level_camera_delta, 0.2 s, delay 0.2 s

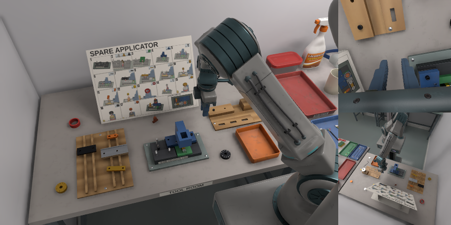R 118 780 761, 0 100 0, 14 0 -99, 22. Base. Camera 1677, -2 72 69, 100 2 0

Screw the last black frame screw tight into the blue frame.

R529522544501418499503
